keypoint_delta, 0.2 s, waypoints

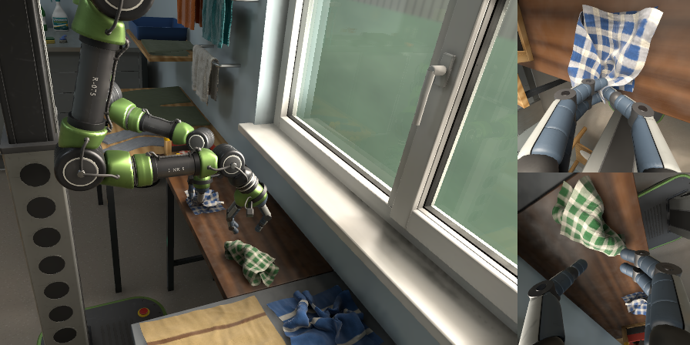R 38 700 947, -1 100 9, -100 0 -9, 47, tips 0 -33 145, 12 32 146, -12 31 147. L -140 770 1186, -18 90 39, 38 43 -82, 0, tips 0 4 146, 12 -3 146, -12 -6 147. Base. Camera 822, 5 48 88, 99 -10 0

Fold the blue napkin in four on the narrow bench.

R500499499504501501495501500t500500500i500500501m500500500 L509528477485483532487477528t500467477i500525485m500527485 B500500500
